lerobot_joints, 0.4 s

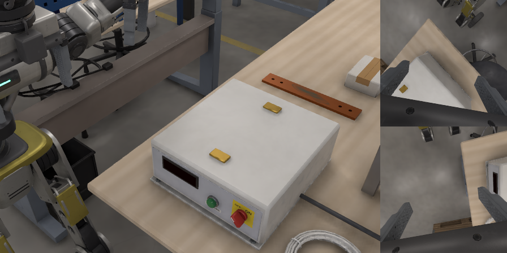R joints 143 16 -98 82 140 -103 69, 340 -33 353, 0 0 -100, 0 100 0, 110. L joints 154 75 -101 118 -41 111 -89, 249 273 307, 7 -24 -97, -53 81 -24, 110. Torso joints 424. Camera 849 -278 725, -48 59 -65, 77 63 0
{"right_j1.pos": 143.2, "right_j2.pos": 16.1, "right_j3.pos": -98.2, "right_j4.pos": 82.4, "right_j5.pos": 139.9, "right_j6.pos": -103.5, "right_j7.pos": 68.7, "right_grip.pos": 100, "left_j1.pos": 154.3, "left_j2.pos": 75.0, "left_j3.pos": -100.8, "left_j4.pos": 118.2, "left_j5.pos": -41.1, "left_j6.pos": 110.9, "left_j7.pos": -89.3, "left_grip.pos": 100, "t1.pos": 423.9}

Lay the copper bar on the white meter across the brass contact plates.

{"right_j1.pos": 143.1, "right_j2.pos": 16.1, "right_j3.pos": -98.2, "right_j4.pos": 82.4, "right_j5.pos": 139.9, "right_j6.pos": -103.5, "right_j7.pos": 68.7, "right_grip.pos": 100, "left_j1.pos": 150.3, "left_j2.pos": 93.3, "left_j3.pos": -101.9, "left_j4.pos": 116.0, "left_j5.pos": -55.1, "left_j6.pos": 110.6, "left_j7.pos": -80.8, "left_grip.pos": 100, "t1.pos": 423.9}
